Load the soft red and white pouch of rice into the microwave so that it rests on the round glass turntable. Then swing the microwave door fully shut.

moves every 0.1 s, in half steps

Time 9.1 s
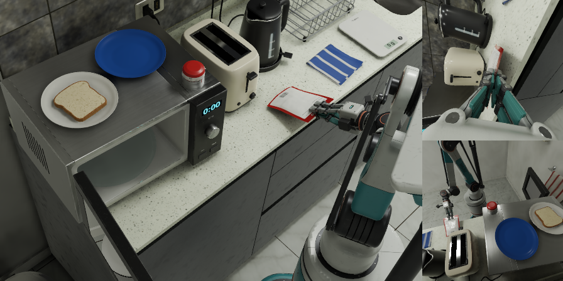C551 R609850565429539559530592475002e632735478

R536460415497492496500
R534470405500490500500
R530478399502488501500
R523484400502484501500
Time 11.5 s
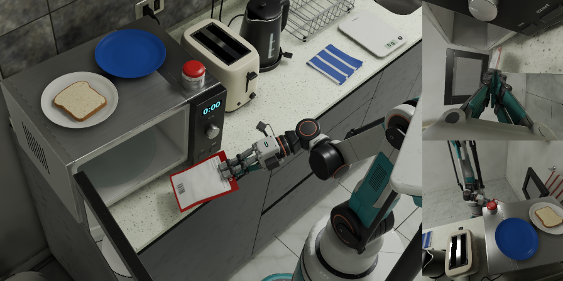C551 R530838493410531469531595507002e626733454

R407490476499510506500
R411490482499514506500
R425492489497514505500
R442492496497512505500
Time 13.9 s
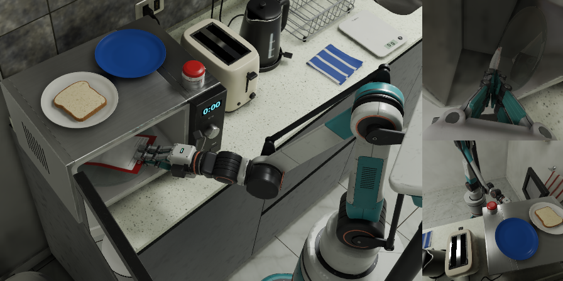C551 R472831502409524534523597492002e606735462

R448500546499522502500
R443504552499524502500
R446512551499520502500
R454522544499516502500
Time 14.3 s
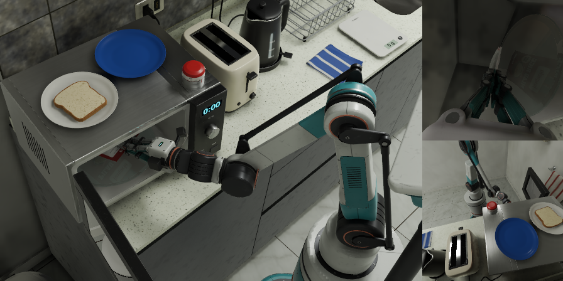C551 R460834513416525548521597487002e593738465

R469528531502512501500
R479530519502508501500
R489528513
R495520506
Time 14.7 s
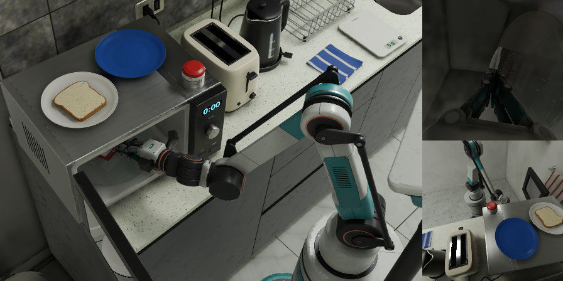C551 R456841517418525552521597486002e582742467

R501510503
R502504501500502500500
hold
hold
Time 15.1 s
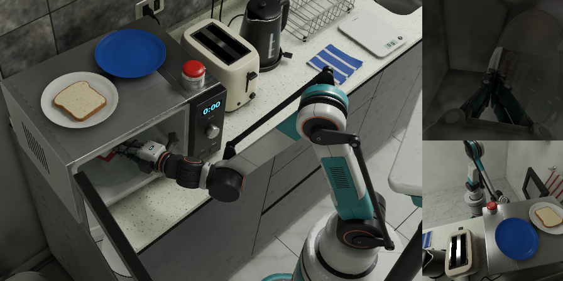C551 R456842517418524552520597486002e579744468

R500498500499500497539
hold
hold
hold
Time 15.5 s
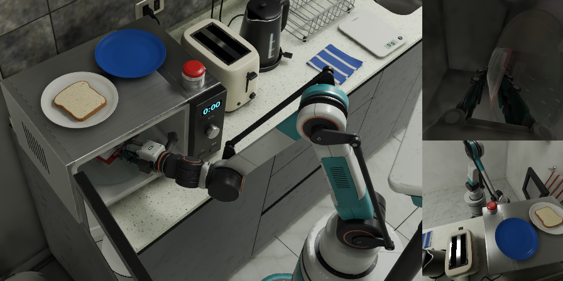C551 R455843517419525552521597486043e579743468

hold
hold
hold
hold
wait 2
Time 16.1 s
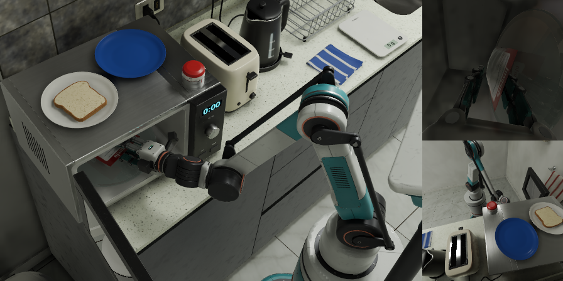C551 R455843517419525552521597486045e579743468

R504496500
hold
R502496501
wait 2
R522494487501500503500
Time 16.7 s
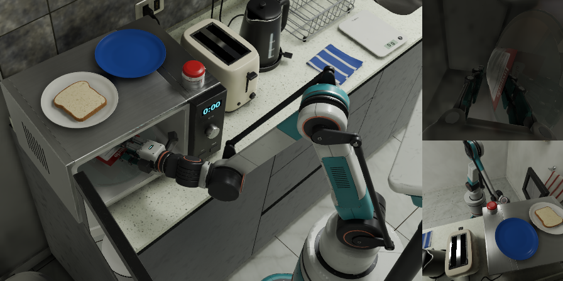C551 R456842517419525552521597486045e580743468

R543488472
R558478455500500500500
R560468443496502496500
R550452431494504490500
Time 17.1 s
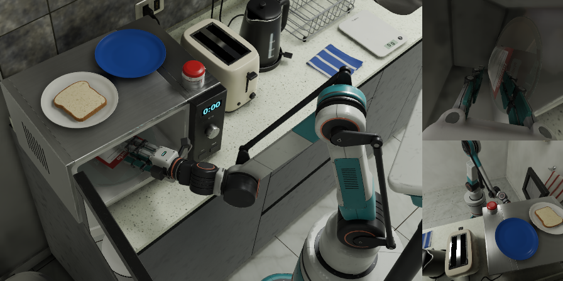C551 R466838508419526552521596485045e591738463

R536438428491504487500
R524430429488504483500
R517428430488506483500
R511428429488506483500
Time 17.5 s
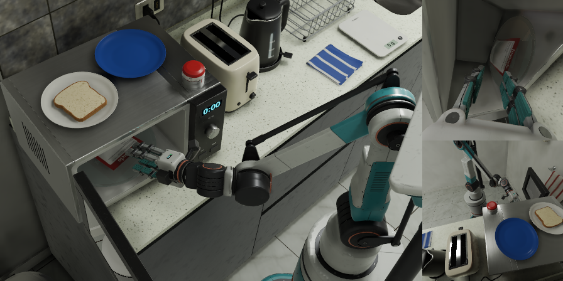C551 R473824492426541553533591476045e616733458

R505428427487504482500
R503428428485504481500
R499430426484506479500
R494432426482506478500
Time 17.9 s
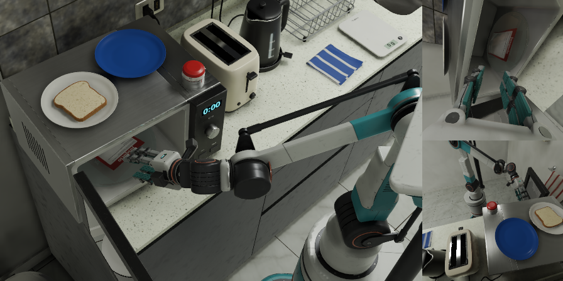C551 R473809475436558550545582464045e626733458

R488430425482506478500
R483430427480508477500
R478432428478508476500
R472434430478508478500
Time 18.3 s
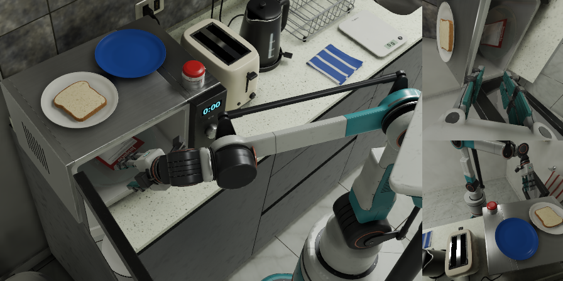C551 R470794458451575544556566450045e619733457

R467438428478508478500
R461446427476508477500
R454454426476508477500
R452468425476508477500
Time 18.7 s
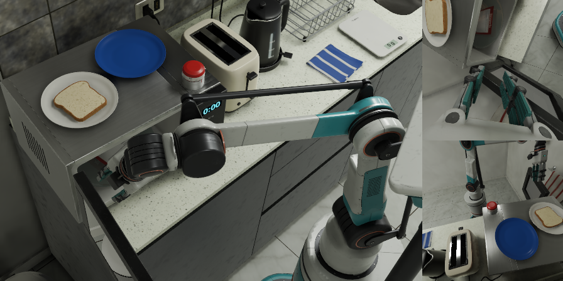C551 R462782442469589532563545436045e600736452

R451480424476508477500
R449498428473508478500
R451516429472508479500
R458540437474508480500
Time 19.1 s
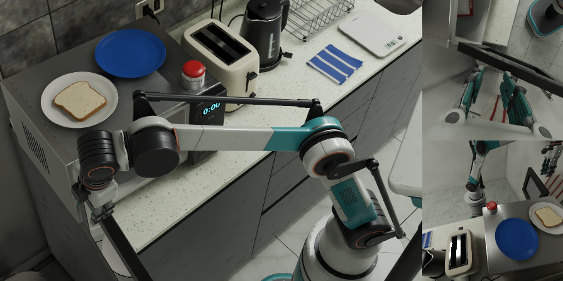C551 R452781425487598515564520426045e575746445

R468562444476508481500
R478574462480506486500
R489576481487504491500
R496566496493502496500
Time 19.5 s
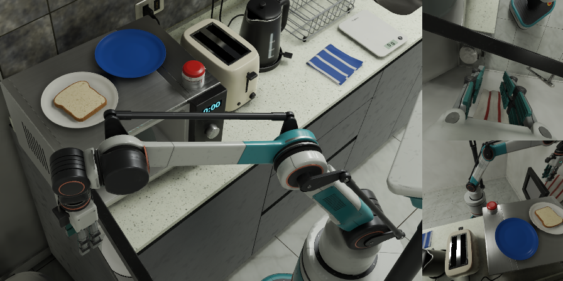C551 R447796415499600502562503422045e565752443

R500550500496500498500
R501528503
hold
hold
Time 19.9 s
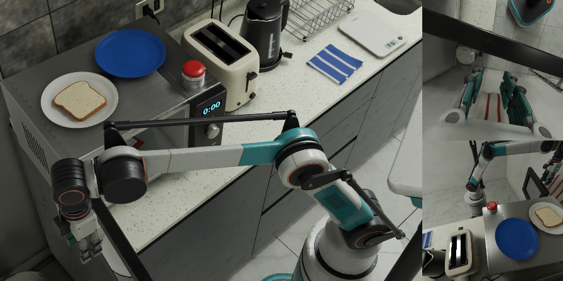C551 R447803415499600501562501422045e566752443

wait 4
R503496504
hold
hold
hold
R518498513
R537496525
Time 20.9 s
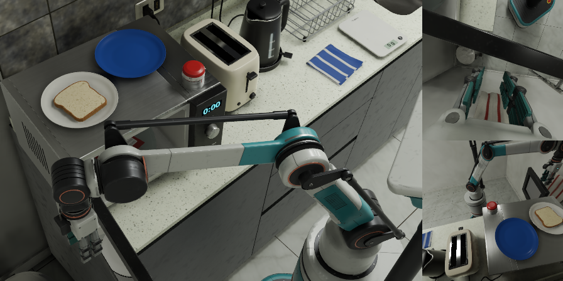C551 R448803416499600501562501422045e567751444

R546494529
R547496528
R547500530
R552498535
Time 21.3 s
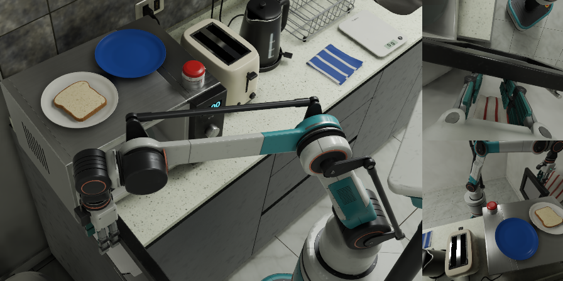C551 R458803422499600501562501422045e578744448

R554496540
R553496542
R550498547
R550496552
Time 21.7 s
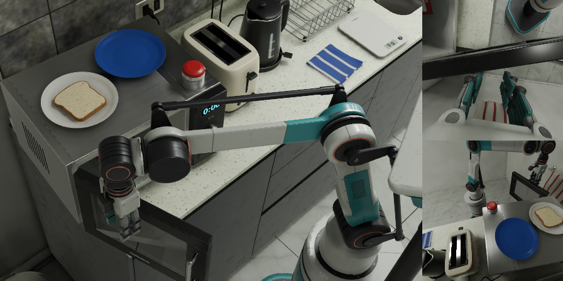C551 R469803431499600500562501422045e590739452

R553496555
R555496561
R554498567
R551498572
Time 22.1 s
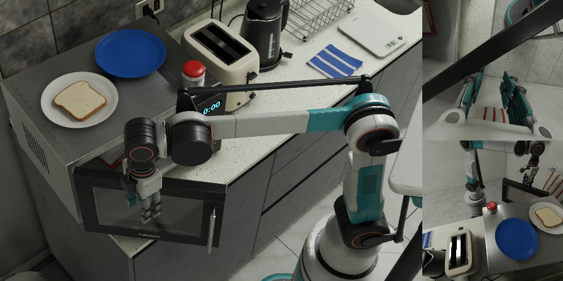C551 R481803444499600500562501422045e603735456

R548498575
R542496577
R537496579
R532498579
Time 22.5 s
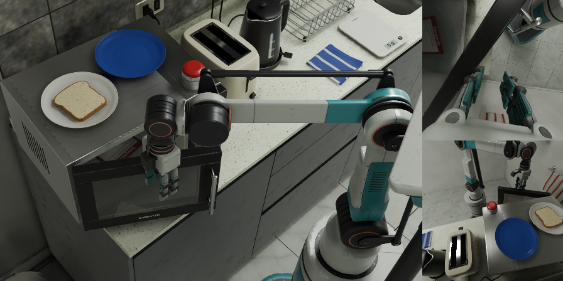C551 R490803461499600500562501422045e612734458

R525498575
R518498567
R513498560
R512498553
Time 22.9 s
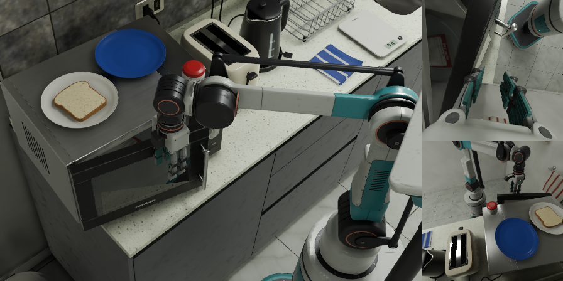C551 R494803476499600500562501422045e615733459

R508496546
R506496541
R504498533
R504498529
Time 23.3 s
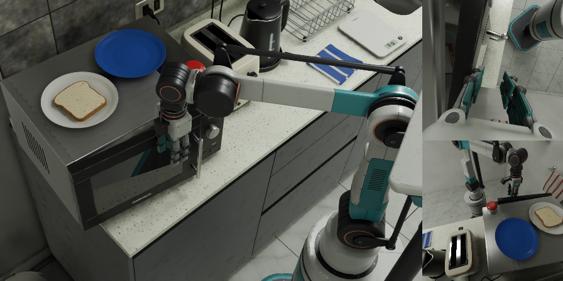C551 R495803485499600500562501422045e614734459

R504498524
R503498521
R503498517
R502496514
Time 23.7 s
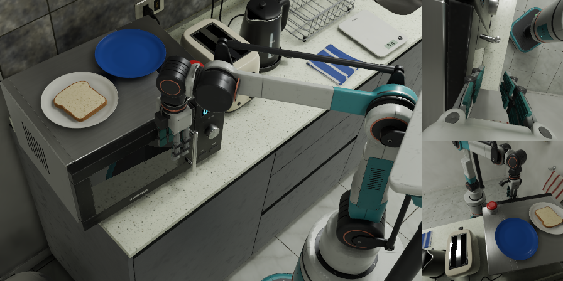C551 R495803489499600500562501422045e613734460

hold
R501498503
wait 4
R503498499
hold
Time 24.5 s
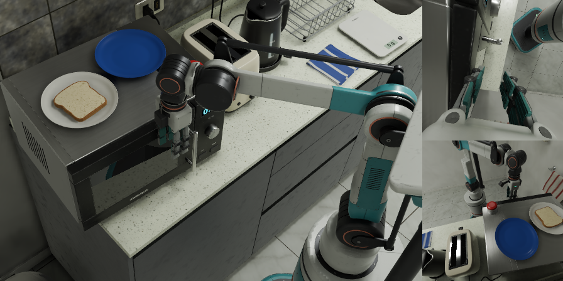C551 R495803490499600501562501422045e613734460

hold
hold
R522490478
R544482453
R555478438
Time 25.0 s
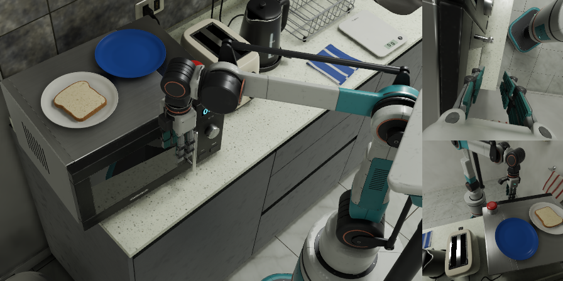C551 R499802485499600501562501422045e619733459

R551480438
R542484447
R533488461
R520492478
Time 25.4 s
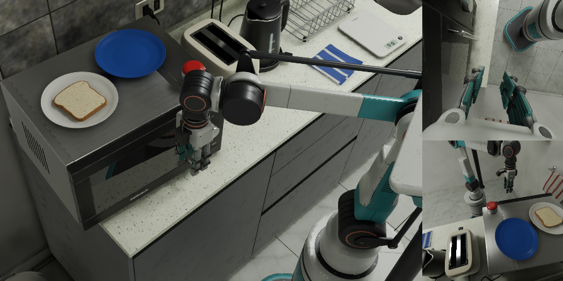C551 R508798474499600501562501421045e630733457

hold
hold
hold
R504498502500500500540
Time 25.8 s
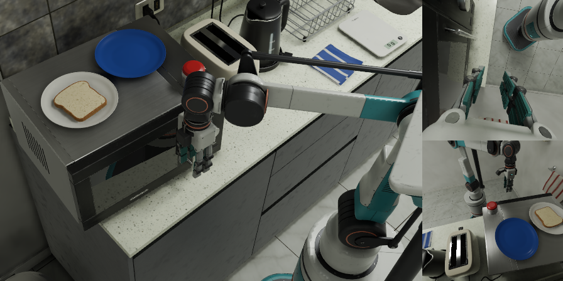C551 R509798473499600501562501422045e630733457

R504498502500500500540
R504498502499500502540
R502498501499500502540
R503496499500500500540
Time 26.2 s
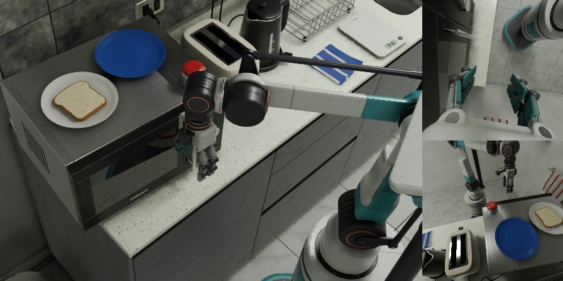C551 R509798473499600501562501422086e631733457

R502496501500500500540
R502498501500500500535
hold
hold
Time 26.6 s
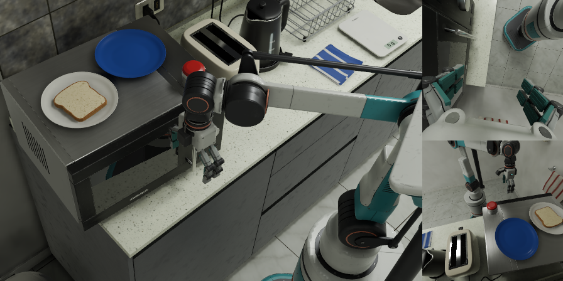C551 R509798473499600501562501422120e630733457

hold
hold
hold
hold
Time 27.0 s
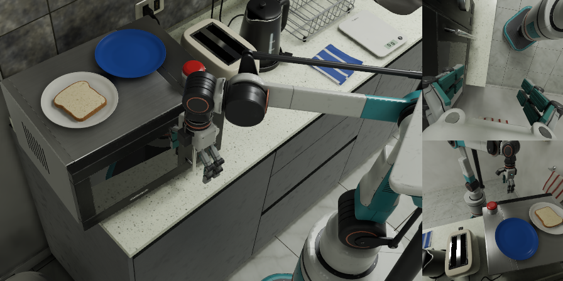C551 R509798473499600501562501422120e630733457

hold
hold
hold
hold
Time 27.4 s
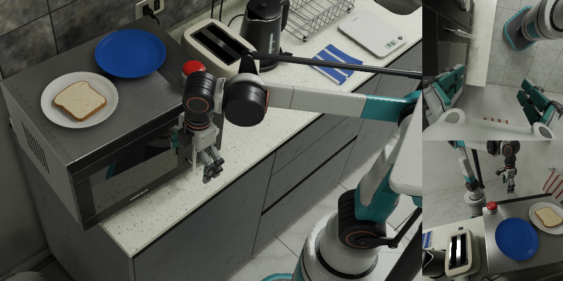C551 R509798473499600501562501422120e630733457

done
